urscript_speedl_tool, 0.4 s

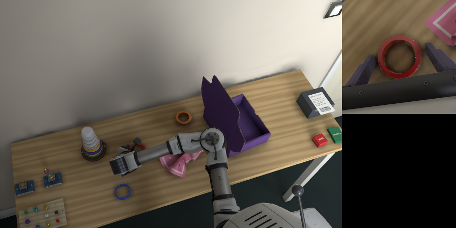R -122 1341 678, 23 74 64, 94 1 -35, 98. Base. Camera 1359, 1 84 55, 100 -2 0

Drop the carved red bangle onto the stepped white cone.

speedl(in_tool([0.000, 0.000, 0.000, 0.00, 0.00, 0.00]), a=5)
rq_move(100)
set_base([0.000, 0.000, 0.000])
